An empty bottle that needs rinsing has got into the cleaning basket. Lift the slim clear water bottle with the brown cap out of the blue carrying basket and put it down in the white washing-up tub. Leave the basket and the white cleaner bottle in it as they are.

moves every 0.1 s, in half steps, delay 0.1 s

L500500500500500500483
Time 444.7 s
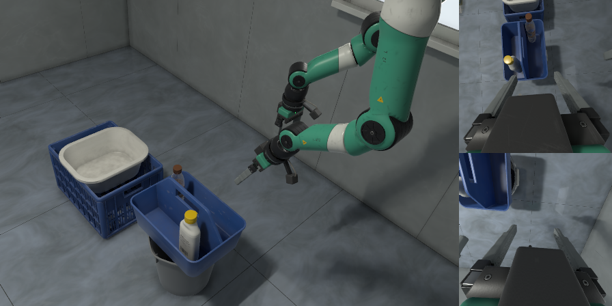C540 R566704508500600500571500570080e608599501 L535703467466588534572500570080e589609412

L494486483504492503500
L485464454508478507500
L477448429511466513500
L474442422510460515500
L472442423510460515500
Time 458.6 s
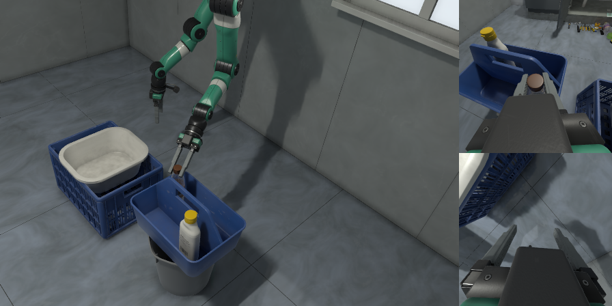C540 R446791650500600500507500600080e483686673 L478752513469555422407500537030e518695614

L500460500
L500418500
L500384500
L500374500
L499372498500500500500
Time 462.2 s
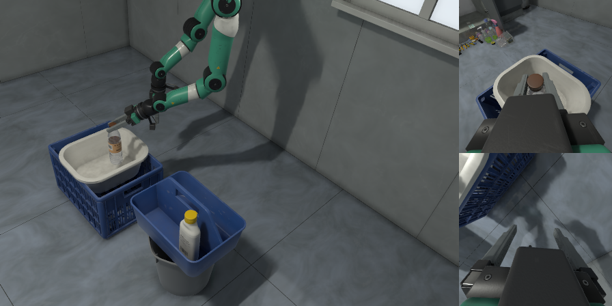C540 R446791650500600500507500600080e483686673 L402765586416554494493500600030e505698594

L498562501
L500538500
hold
hold
hold
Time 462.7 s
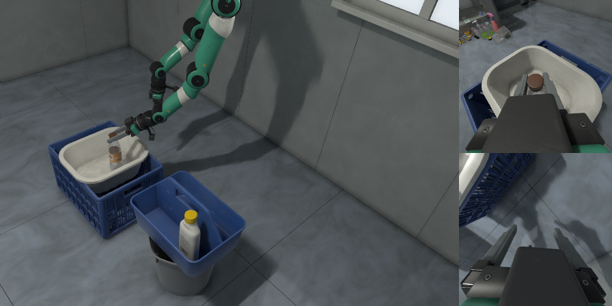C540 R446791650500600500507500600080e483686673 L401778587416555494493500600030e491696593

hold
L500504500
L500506500
hold
L502506501
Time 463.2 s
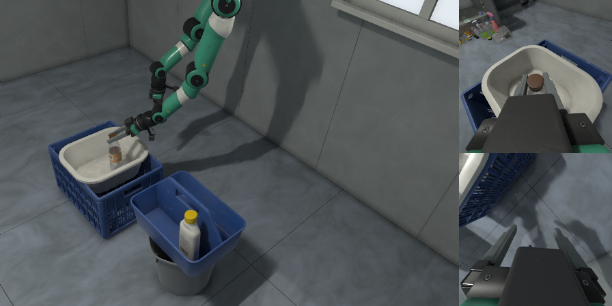C540 R446791650500600500507500600080e483686673 L401778587417555494493500600030e490695593

hold
hold
hold
L504506501500500500526
hold
L500502500
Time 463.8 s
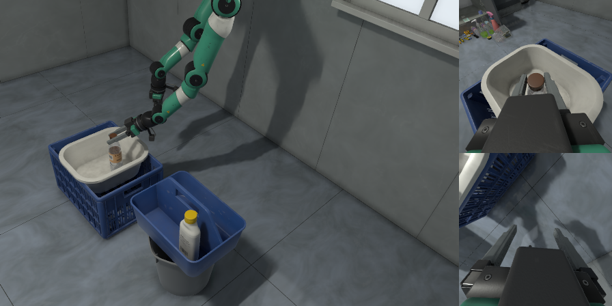C540 R446791650500600500507500600080e483687673 L402779587417555494493500600050e489695593

hold
hold
hold
L512488501499500504524
L532468503497502510500
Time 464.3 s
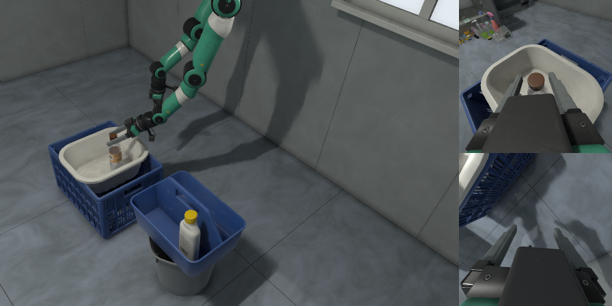C540 R446791650500600500507500600080e483686673 L401779587416554494493500600056e488695593

L553442505498502516500
L563420504498502522500
L559404504499500527500
L553396505498500529500
L545392504498500529500
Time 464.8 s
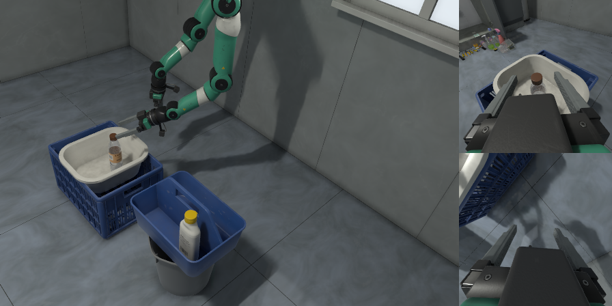C540 R446791650500600500507500600080e483686673 L413763588410543494493500600080e513698595

L541394503499500527500
L530416502498500522500
L516450501
hold
hold
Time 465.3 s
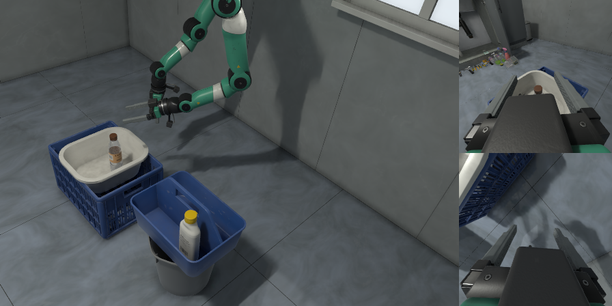C540 R446791650500600500507500600080e483686673 L420745588404528493493501600080e531696596

hold
hold
hold
hold
hold
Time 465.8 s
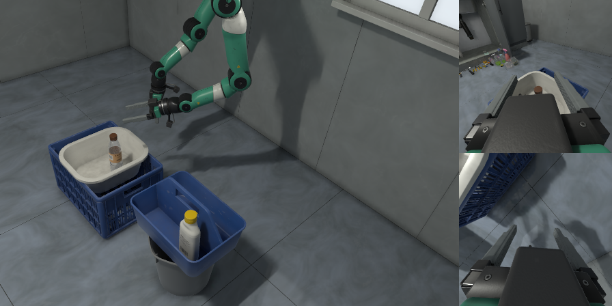C540 R446791650500600500507500600080e483686673 L420745588404528493493501600080e531696596

hold
hold
hold
hold
hold
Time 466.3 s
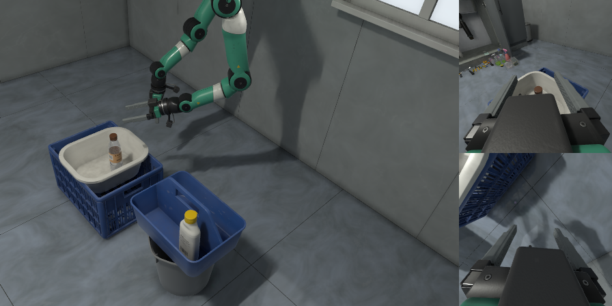C540 R446791650500600500507500600080e483686673 L420745588404528493493501600080e531696596

done
